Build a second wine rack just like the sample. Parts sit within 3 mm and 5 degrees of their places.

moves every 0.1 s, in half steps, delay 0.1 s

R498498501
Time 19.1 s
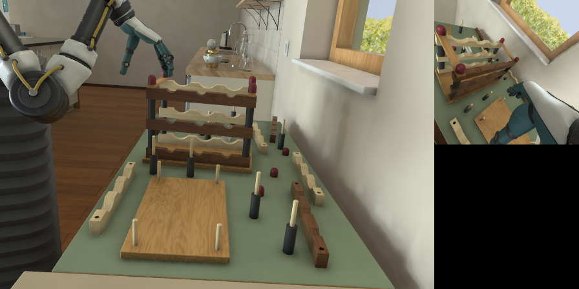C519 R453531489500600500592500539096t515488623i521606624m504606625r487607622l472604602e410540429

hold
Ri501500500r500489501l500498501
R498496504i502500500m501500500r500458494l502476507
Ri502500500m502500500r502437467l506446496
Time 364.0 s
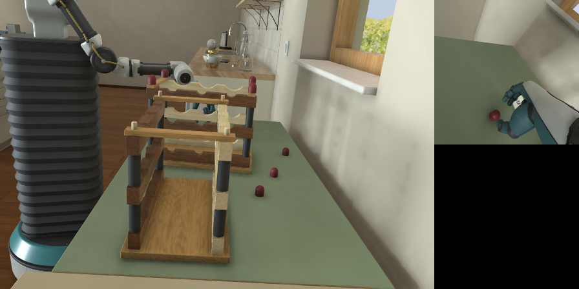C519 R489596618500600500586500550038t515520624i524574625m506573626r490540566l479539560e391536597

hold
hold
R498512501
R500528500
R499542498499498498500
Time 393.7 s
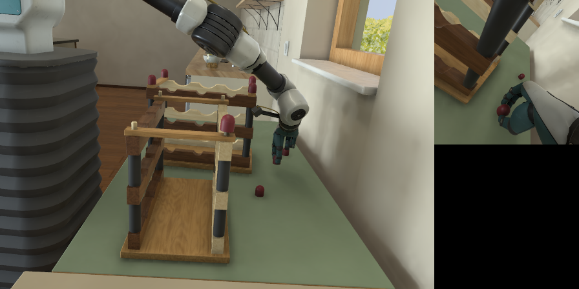C519 R556596520501600497507503600019t515530624i524565625m506563625r491538559l479539553e498500467

R517396553488466495500
R511408547490472494500
R507428540492482495500
R503446533495488496500
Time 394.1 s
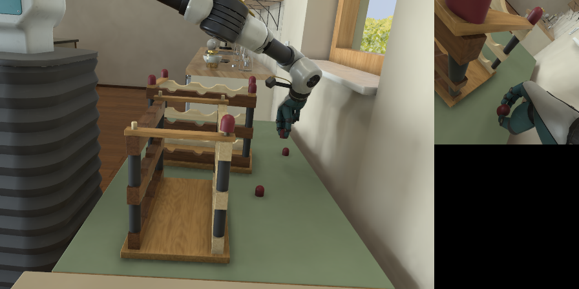C519 R561577530505599490484511598019t515530624i524565625m506563625r491538559l479539553e501493474

R500470519
R497486507499498498500
hold
hold
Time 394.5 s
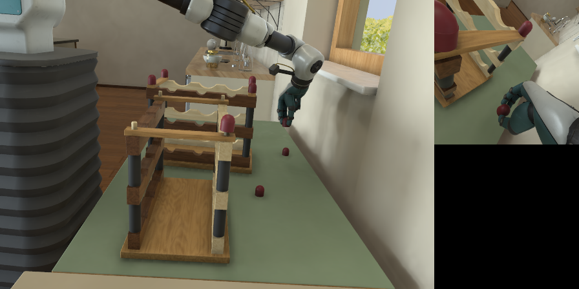C519 R562570534507599488479513597019t515530624i524565625m506563625r491538559l479539553e501493478

hold
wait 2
R492496498
hold
R493496497
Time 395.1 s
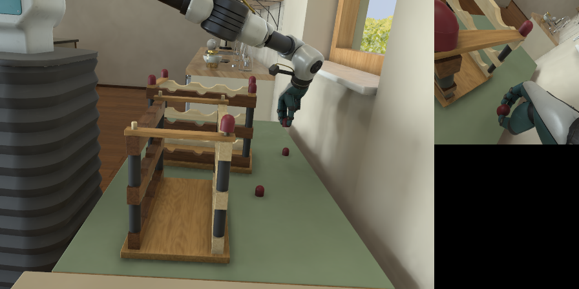C519 R562570534507599488479513597019t515530624i524565625m506563625r491538559l479539553e501493478

hold
hold
hold
B498502499
B491507494
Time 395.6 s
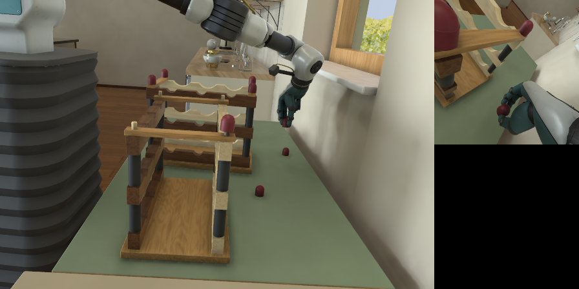C519 R562570534507599488479513597019t515530624i524565625m506563625r491538559l479539553e501493478

R491494496 B482515488
B473524482
B465531478
B459535474
